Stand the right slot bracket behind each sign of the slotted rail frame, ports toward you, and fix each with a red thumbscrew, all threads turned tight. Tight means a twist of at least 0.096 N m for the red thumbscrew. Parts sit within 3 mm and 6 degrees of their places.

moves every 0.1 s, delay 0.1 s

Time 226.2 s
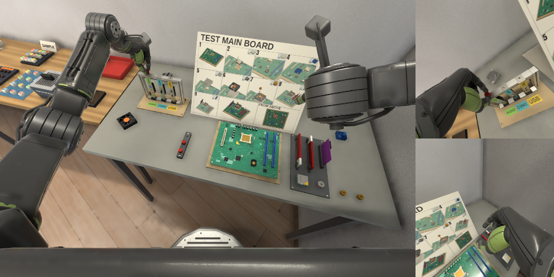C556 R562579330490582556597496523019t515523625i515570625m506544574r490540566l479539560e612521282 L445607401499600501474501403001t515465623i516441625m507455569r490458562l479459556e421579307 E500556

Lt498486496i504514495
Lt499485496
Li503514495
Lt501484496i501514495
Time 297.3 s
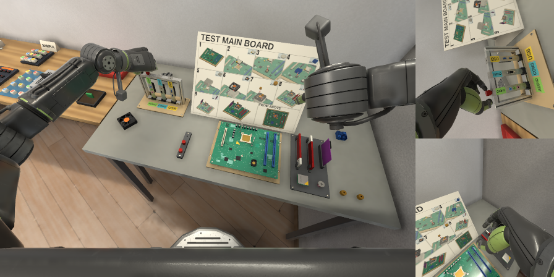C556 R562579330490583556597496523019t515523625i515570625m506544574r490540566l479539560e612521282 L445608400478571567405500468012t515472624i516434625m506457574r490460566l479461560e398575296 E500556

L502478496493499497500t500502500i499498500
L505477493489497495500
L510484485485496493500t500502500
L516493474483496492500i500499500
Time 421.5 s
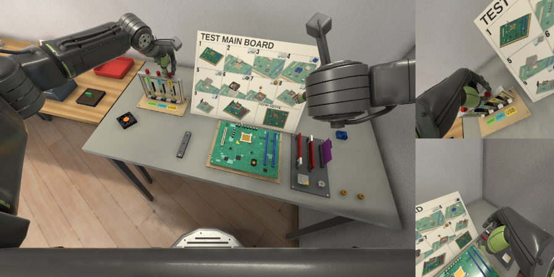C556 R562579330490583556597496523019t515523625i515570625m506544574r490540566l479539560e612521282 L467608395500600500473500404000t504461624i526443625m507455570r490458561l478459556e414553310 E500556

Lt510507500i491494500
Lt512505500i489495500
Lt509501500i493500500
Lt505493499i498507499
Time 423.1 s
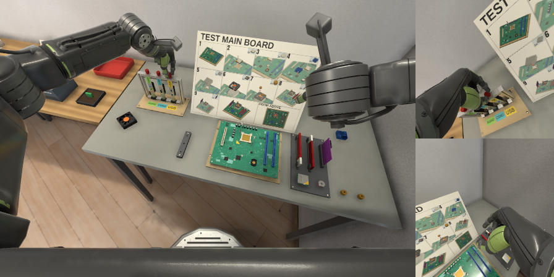C556 R562578330490582556597496523019t515523625i515570625m506544574r490540566l479539560e612521282 L467608395500600500473500404000t508462624i522443625m507455570r490458561l478459556e414553310 E500556

Lt494500500i505499500
Lt496502500i504498500
Lt501505499i499495499
Lt507507500i493494500
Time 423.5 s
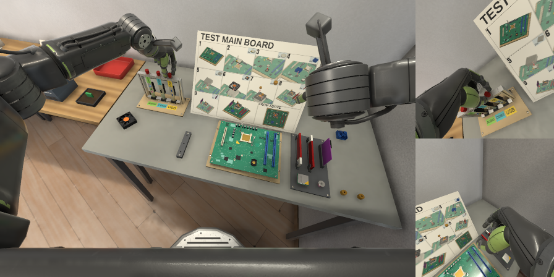C556 R562579330490583556597496523019t515523625i515570625m506544574r490540566l479539560e612521282 L467608395500600500473500404000t503461624i527442625m507455570r490458561l478459556e414553310 E500556

Lt511506500i489494500
Lt510503500i491498500
Lt507496499i496504499
Lt503489497i500511498
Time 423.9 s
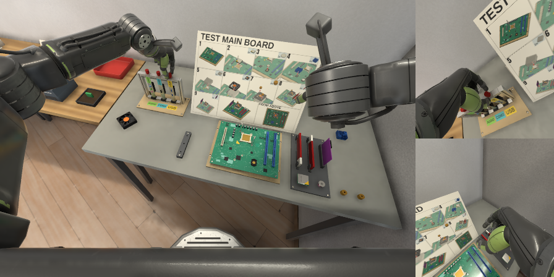C556 R562578330490582556597496523019t515523625i515570625m506544574r490540566l479539560e612521282 L467608395500600500473500404007t514468624i516436625m507455570r490458561l478459556e414553310 E500556

Lt502485496i502515496
Lt498486496i502514496
hold
Li503513496
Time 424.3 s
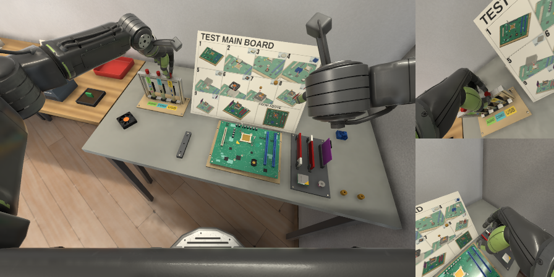C556 R562578330490582556597496523019t515523625i515570625m506544574r490540566l479539560e612521282 L467608395500600500473500404002t515464624i516440625m507455570r490458561l478459556e414553310 E500556

Lt499486496
Lt499485496i504514495
Lt499484496
Li502514495
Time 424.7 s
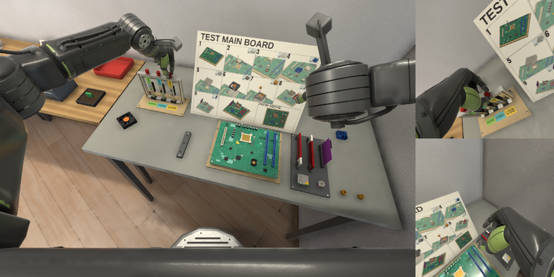C556 R562579330490582556597496523019t515523625i515570625m506544574r490540566l479539560e612521282 L467608395500600500473500404000t511463624i519441625m507455570r490458561l478459556e414553310 E500556

Lt502484496i501514495
hold
Lt497498500i503502500
Lt496501500i504499500
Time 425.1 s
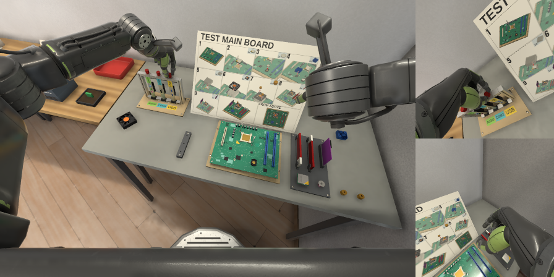C556 R562579330490582556597496523019t515523625i515570625m506544574r490540566l479539560e612521282 L467608395500600500473500404000t506460624i524444625m507455570r490458561l478459556e414553310 E500556

Lt496502500i504498500
Lt499504500i500496500
Lt505506500i495494500
Lt510506500i490494500
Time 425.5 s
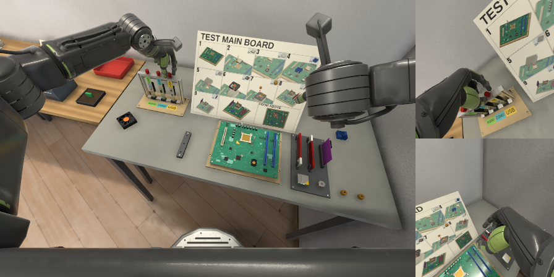C556 R562579330490583556597496523019t515523625i515570625m506544574r490540566l479539560e612521282 L467608395500600500473500404000t504463624i526441625m507455570r490458561l478459556e414553310 E500556

Lt512505500i490496500
Lt508500499i494501499
Lt504492498i498508498
Lt501485497i501514497
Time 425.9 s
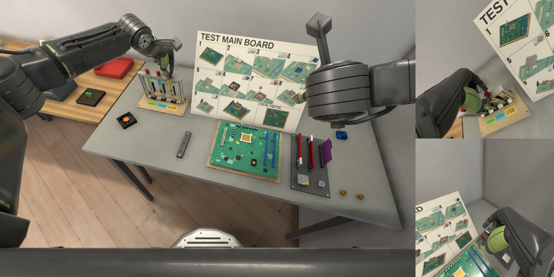C556 R562578330490582556597496523019t515523625i515570625m506544574r490540566l479539560e612521282 L467608395500600500473500404006t516467624i516437624m507455570r490458561l478459556e414553310 E500556

Lt498486497i502515497
hold
Lt498487496i503513496
Lt499486495i503513495
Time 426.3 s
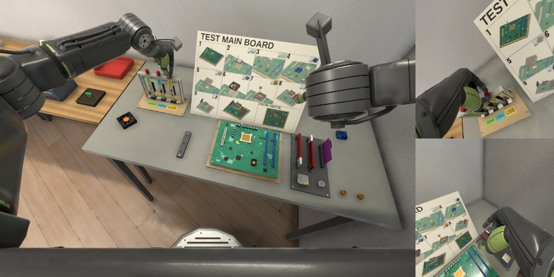C556 R562579330490582556597496523019t515523625i515570625m506544574r490540566l479539560e612521282 L467608395500600500473500404001t514464624i516441625m507455570r490458561l478459556e414553310 E500556

Lt499485495i503513495
Lt500484496i503513495
Li503513495
Lt502484496i502514495
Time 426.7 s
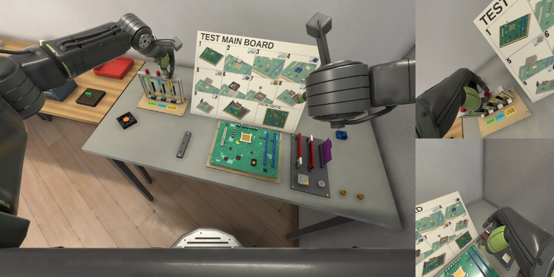C556 R562579330490582556597496523019t515523625i515570625m506544574r490540566l479539560e612521282 L467608395500600500473500404000t510463624i520442625m507455570r490458561l478459556e414553310 E500556

hold
Lt497498500i501502500
Lt496500500i503500500
Lt495501500i504498500
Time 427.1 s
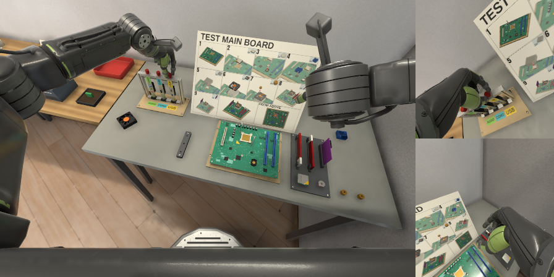C556 R562579330490582556597496523019t515523625i515570625m506544574r490540566l479539560e612521282 L467608395500600500473500404000t505461624i525443625m507455570r490458561l478459556e414553310 E500556

Lt498502500i503497500
Lt502505500i497495500
Lt509506500i492494500
Lt512506500i489495500
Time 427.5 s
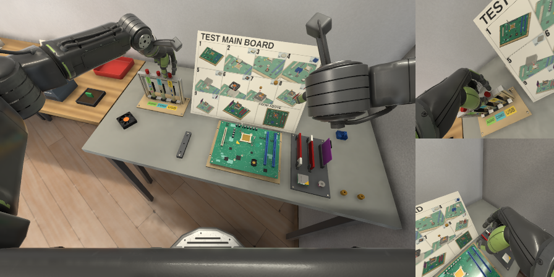C556 R562579330490583556597496523019t515523625i515570625m506544574r490540566l479539560e612521282 L467608395500600500473500404003t507465624i524438625m507455570r490458561l478459556e414553310 E500556

Lt510502500i492499500
Lt505495499i496505499
Lt502488497i500512497
Lt501485496i502515496
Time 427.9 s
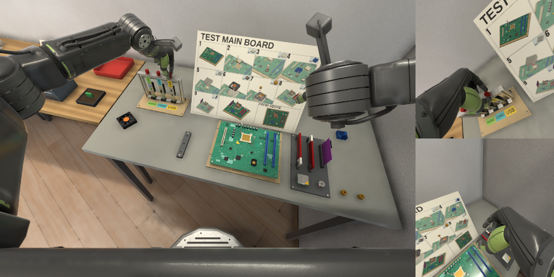C556 R562578330490582556597496523019t515523625i515570625m506544574r490540566l479539560e612521282 L467608395500600500473500404003t516465624i516439624m507455570r490458561l478459556e414553310 E500556

Lt498487496i502514496
Lt497487496
Lt498486496i503513496
Li504513495
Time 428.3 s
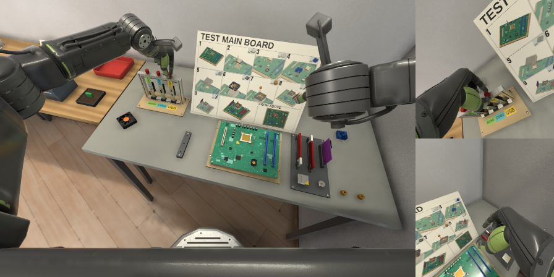C556 R562579330490582556597496523019t515523625i515570625m506544574r490540566l479539560e612521282 L467608395500600500473500404001t514464624i516441625m507455570r490458561l478459556e414553310 E500556

Lt500485495i504513495
Lt500484495i503514495
Lt501484496
Li500514496
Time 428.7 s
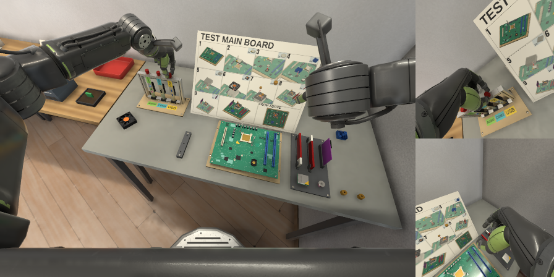C556 R562579330490582556597496523019t515523625i515570625m506544574r490540566l479539560e612521282 L467608395500600500473500404000t509462624i522443625m507455570r490458561l478459556e414553310 E500556

hold
Lt497498500i503501500
Lt495501500i505499500
Li504498499
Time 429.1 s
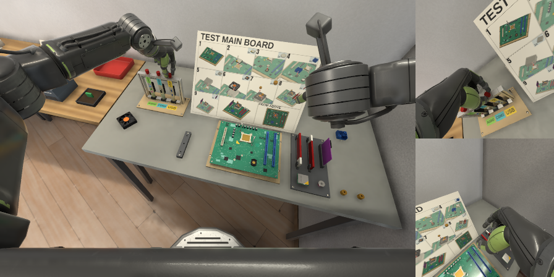C556 R562579330490582556597496523019t515523625i515570625m506544574r490540566l479539560e612521282 L467608395500600500473500404000t506461624i524443625m507455570r490458561l478459556e414553310 E500556

Lt500504500i500496500
Lt506506500i494494500
Lt511506500i490494500
Lt511504500i490496500
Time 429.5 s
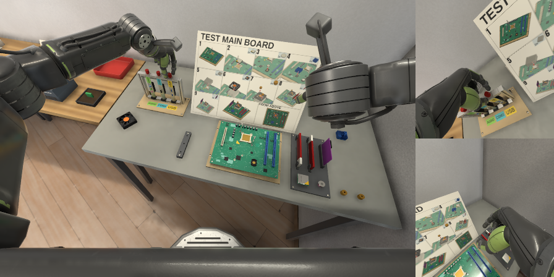C556 R562579330490583556597496523019t515523625i515570625m506544574r490540566l479539560e612521282 L467608395500600500473500404004t507465624i523438625m507455570r490458561l478459556e414553310 E500556

Lt507498499i494502499
Lt503490498i499510498
Lt501485496i502515496
Lt498486496i502514496
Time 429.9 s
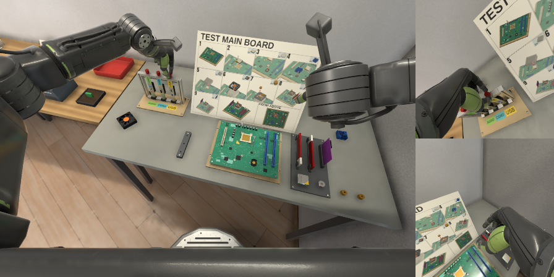C556 R562578330490582556597496523019t515523625i515570625m506544574r490540566l479539560e612521282 L467608395500600500473500404002t516464624i516440624m507455570r490458561l478459556e414553310 E500556

hold
Lt498487496i503513496
Lt498486496i503514496
Lt499485496i504514496
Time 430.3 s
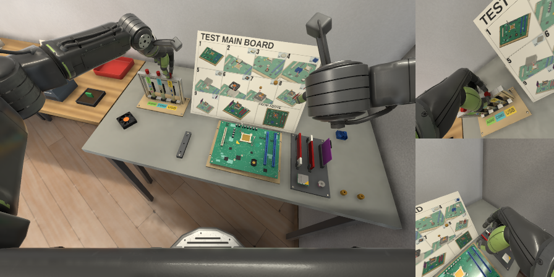C556 R562579330490582556597496523019t515523625i515570625m506544574r490540566l479539560e612521282 L467608395500600500473500404001t513464624i517441625m507455570r490458561l478459556e414553310 E500556

Lt500484496i503514495
hold
Lt501484496i501514495
hold
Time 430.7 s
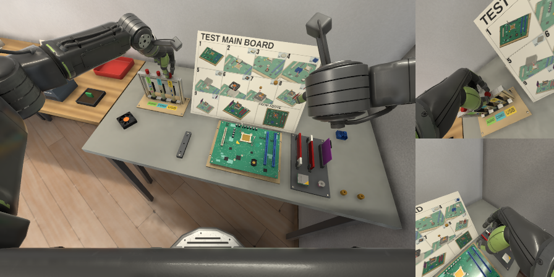C556 R562578330490582556597496523019t515523625i515570625m506544574r490540566l479539560e612521282 L467608395500600500473500404000t510462624i521442625m507455570r490458561l478459556e414553310 E500556

Lt504488498i500511497
Lt501493499i501506498
Lt496499499i504501499
Lt494501499i505499499
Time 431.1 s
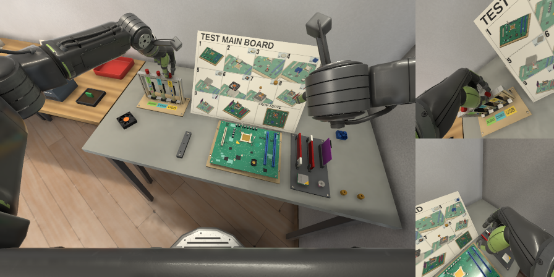C556 R562578330490582556597496523019t515523625i515570625m506544574r490540566l479539560e612521282 L467608395500600500473500404000t508462625i524443625m507455570r490458561l478459556e414553310 E500556

Lt496503499i501496500
Lt503506499i496494500
Lt509506500i491494500
Lt511505500i490496500
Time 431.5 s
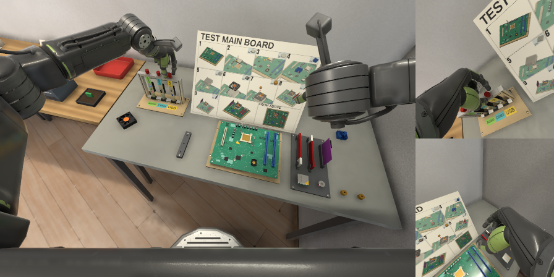C556 R562579330490583556597496523019t515523625i515570625m506544574r490540566l479539560e612521282 L467608395500600500473500404003t506465624i524439625m507455570r490458561l478459556e414553310 E500556

Lt499499500i500501500
Lt502502501i497500501m499501504r500500502l500501501
Lt502502501i497500501l500500502
Lt505505500i495497500m499501504l500500502
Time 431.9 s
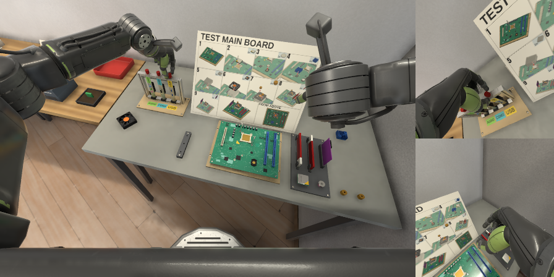C556 R562578330490582556597496523019t515523625i515570625m506544574r490540566l479539560e612521282 L467608395500600500473500404007t511468624i519437625m506456572r490458562l478459556e414553310 E500556

L500499499501500502500i499498500r499500502l500500502
L501499498501500504500i499498500m500500501
L502499498502500509500r500501501
L503499498504500513500r500501501l501501500
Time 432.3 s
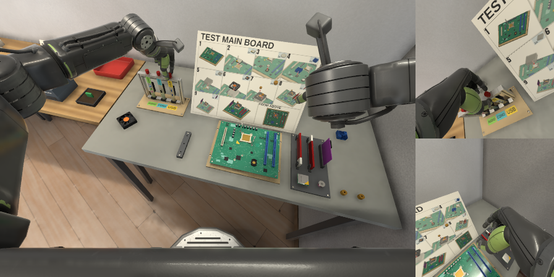C556 R562578330490582556597496523019t515523625i515570625m506544574r490540566l479539560e612521282 L467608395493600502473500404012t515472624i515434626m506456575r490458565l478460559e416552311 E500556

L504499498505500516500
L504499498505500517500r500501501l501501500
L503499498504500517500l500501501
L503500498504500517500
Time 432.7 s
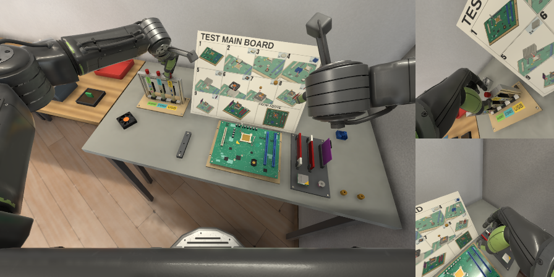C556 R562579330490582556597496523019t515523625i515570625m506544574r490540566l479539560e612521282 L467608394470595509473500404012t515472624i515434626m506456575r490460566l479461559e422549313 E500556

L503500498505500517500
L503500498505500517500
L502500498505500517500e522497505
L502500498505500516500
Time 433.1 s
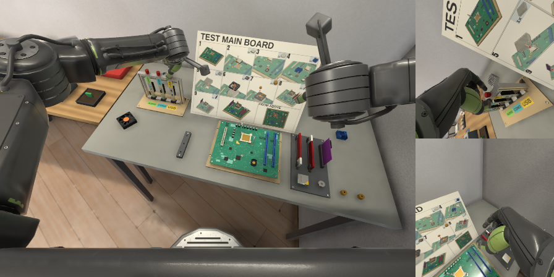C556 R562579330490582556597496523019t515523625i515570625m506544574r490540566l479539560e612521282 L468608394450585514473500404012t515472624i515434626m506456575r490460566l478461560e428548314 E500556

L502500498504500514500
L502500498503500512500
L501500499502501509500
L500500499501500505500
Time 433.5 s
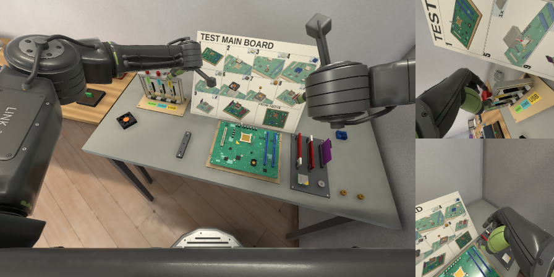C556 R562579330490582556597496523019t515523625i515570625m506544574r490540566l479539560e612521282 L468608394433572520472500404012t515472624i515434626m506456575r490460566l478461560e437548316 E500556

hold
hold
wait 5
L498499499
hold
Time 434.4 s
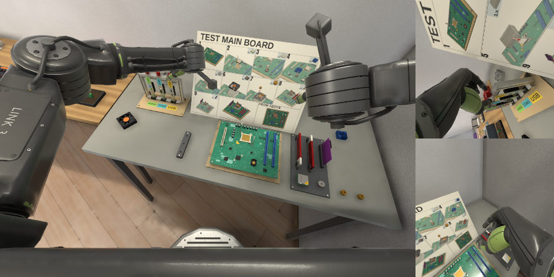C556 R562579330490582556597496523019t515523625i515570625m506544574r490540566l479539560e612521282 L468609394432571519472500404012t515472624i515434626m506456575r490460566l478461560e438548316 E500556

L498499498
hold
hold
L498499499
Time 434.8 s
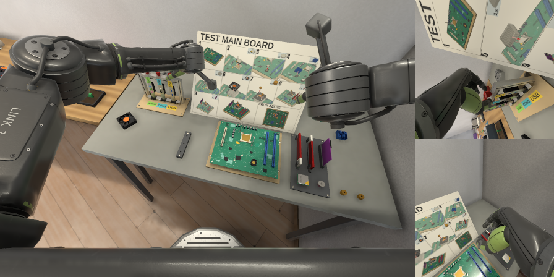C556 R562579330490582556597496523019t515523625i515570625m506544574r490540566l479539560e612521282 L468609394432571519472500404012t515472624i515434626m506456575r490460566l478461560e437548316 E500556

hold
L498500499500501500500
L498500499t500496500i501506500
hold
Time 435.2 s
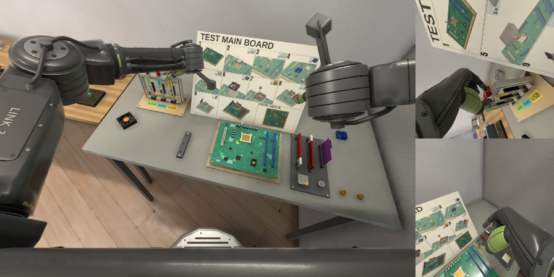C556 R562579330490582556597496523019t515523625i515570625m506544574r490540566l479539560e612521282 L467609394432571520472500404012t515472624i515434626m506456575r490460566l478461560e437548316 E500556

Li501506500
L499499499t500497501i500506500
Lt500497500i500501499
Lt500496500
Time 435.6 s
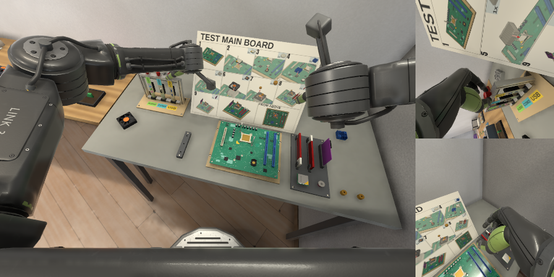C556 R562579330490582556597496523019t515523625i515570625m506544574r490540566l479539560e612521282 L467609395432571520472500404004t515467625i516440626m506456575r490460566l478461560e437548316 E500556

Lt500494500i500500499
Lt501489496i502514496m500500498r500500499l501500499
Lt502478491i504527490m500500497r500500497l501500497
Lt504469484i507535482m500500497
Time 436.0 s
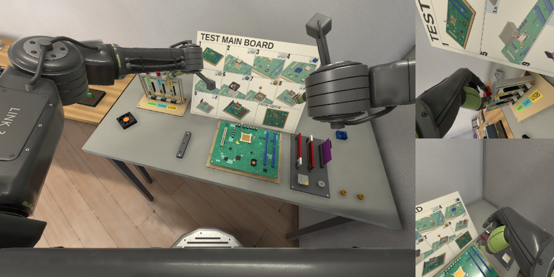C556 R562579330490582556597496523019t515523625i515570625m506544574r490540566l479539560e612521282 L467609394432571520472500404001t515464624i516440626m506456574r490460565l479461559e437548316 E500556

Lm500500497r500500497
L499499498500504500500i505533482m500500497r500500497l501499497
L499499497500508500500t504469485m500500497
L499498497500513500500m500500497r500500497
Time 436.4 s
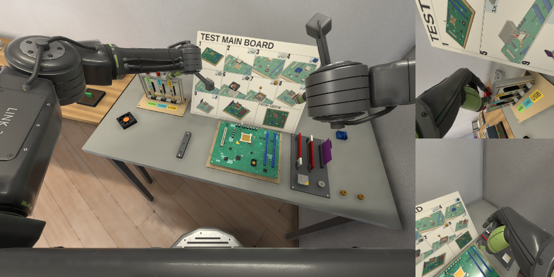C556 R562579329490582556597496523019t515523625i515570625m506544574r490540566l479539560e612521282 L467609394433570524466500406000t516464624i516442625m506456569r490460561l479460555e434548315 E500556

L499498496500517500500m500500497r500499497l500500498e477493495
L499498496500519500500t503472488i506530485m500500497l500500498e476492494
L498499496500519500500t502477490i505526488m500500497r500499497l500500498e476493493
L498499496500519500500t502475489i505528487m500500497l500499498
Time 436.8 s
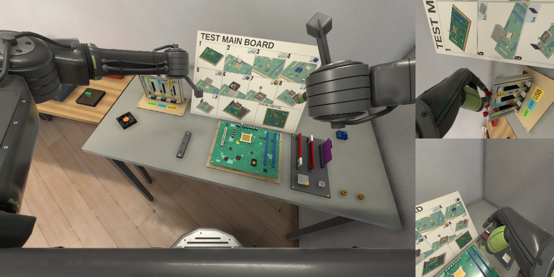C556 R562578329490583556597496523019t515523625i515570625m506544574r490540566l479539560e612521281 L467609394440570538446500416000t516464624i516442626m506456566r490459558l479460553e426545314 E500556

L497499497499519500500i506529486m500500497r500499498
L497499497499519500500t502473488i506531485m500499498
L497499497500519500500t502474488r499499499l500499499
L497498497500519500500t503471486i507534482r499498499
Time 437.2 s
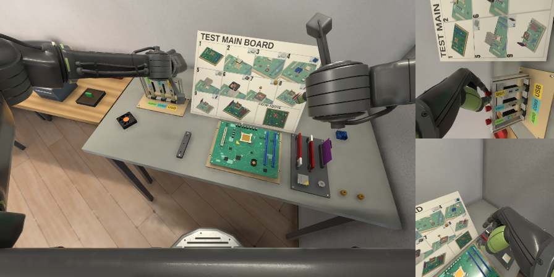C556 R562579330490582556597496523019t515523625i515570625m506544574r490540566l479539560e612521282 L467609394455571555422500437000t516463624i516441626m506455563r490458556l478459551e414544310 E500556

L497499497500518500500t503470486i507534481
L497499497500518500500t502471486
L497499497500518500500
L498499497499515500500
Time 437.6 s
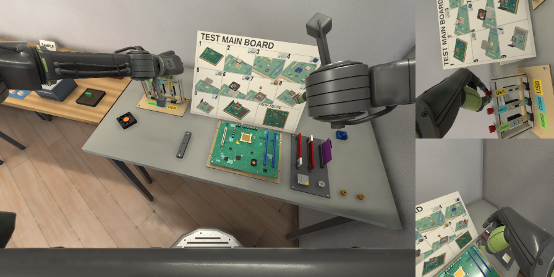C556 R562579330490583556597496523019t515523625i515570625m506544574r490540566l479539560e612521282 L467609394469570564410500457000t517463623i516441626m506455563r490457556l478458551e409543307 E500556

L498499498499511500500
L499499498500506500500
hold
hold
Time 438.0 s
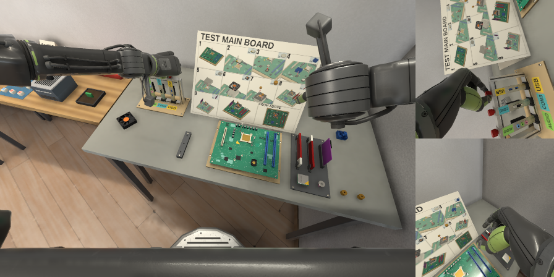C556 R562579329490582556597496523019t515523625i515570625m506544574r490540566l479539560e612521282 L467609394478571567405500470000t517463623i516441626m506455563r490457556l478458551e408539306 E500556

hold
Lt500472487
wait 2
Lt500485495i504519493
Lt501500500i500501500
Lt500502500i499498500
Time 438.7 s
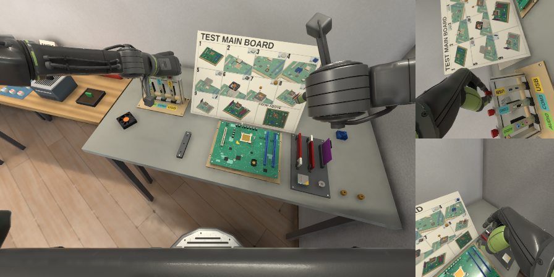C556 R562579329490582556597496523019t515523625i515570625m506544574r490540566l479539560e612521282 L467609394478571568405500470001t517463624i517441626m506455563r490457556l478458551e408539306 E500556

Lt500504499i498496499
Lt499508500i499493499m500500502r500501502l500501501
Lt498507501i499494499m500502506r501504504l501502505
Li499497500m500501504r500501505l500501504
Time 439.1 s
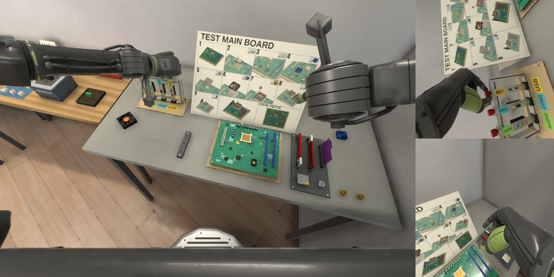C556 R562578330490582556597496523019t515523625i515570625m506544574r490540566l479539560e612521282 L467609394478571567405499470007t517467623i515436626m506455563r490457556l478459551e408539306 E500556

Lm500501507r500501503l501502504
Li500502500m500500505r500499505l501501504
Lm500500505l501501504
Ll500499503
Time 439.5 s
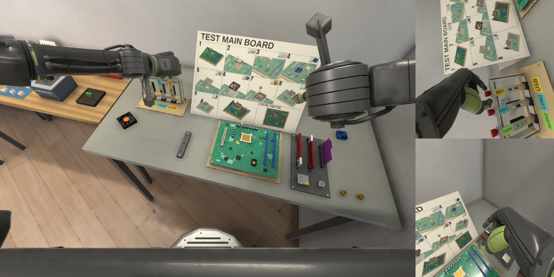C556 R562579330490582556597496523019t515523625i515570625m506544574r490540566l479539560e612521282 L467609394478571567405499470013t516472625i515433626m506457572r490459562l479461557e408539306 E500556

Lm500500502r500500502l500500502
hold
Lr500501501
Lr500501501
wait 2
L501499499500498500500
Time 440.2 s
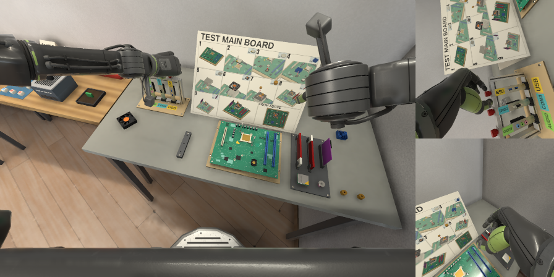C556 R562579330490582556597496523019t515523625i515570625m506544574r490540566l479539560e612521282 L467609394478571567405499470012t516472625i515434626m507457574r490460566l479461560e408539306 E500556

L501499499500494500500
L502499499500489500500
L502499499500485499500
L502499500500483499500e510508506
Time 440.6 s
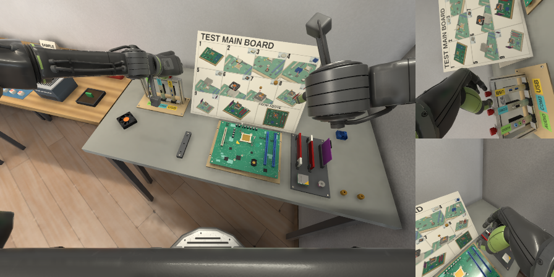C556 R562579330490582556597496523019t515523625i515570625m506544574r490540566l479539560e612521282 L467609394469571563410500456012t516472625i515434626m507457574r490460566l479461560e409543307 E500556

L502498500501481500500
L503498500501481500500
L503499500500481500500
L502499501500481500500
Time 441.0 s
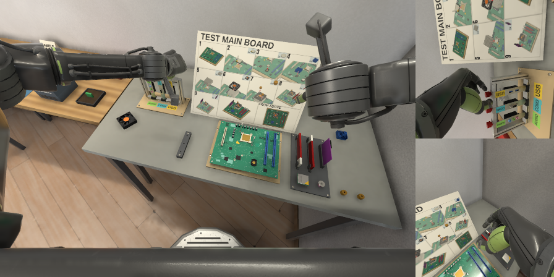C556 R562579330490582556597496523019t515523625i515570625m506544574r490540566l479539560e612521282 L467609394453571552426500433012t516472625i515434626m507457574r490460566l479461560e415545310 E500556

L501498501500481500500
L501499500500482501500
L501499500500482501500e526503508
L502499501501481500500
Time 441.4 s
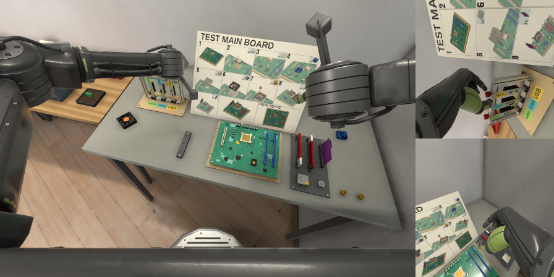C556 R562579330490583556597496523019t515523625i515570625m506544574r490540566l479539560e612521282 L467609394440571537447499415012t516472625i515434626m507457574r490460566l479461560e425547314 E500556

L501498501501482500500
L501499500500485500500
L500499500500487500500
L500499499500492500500
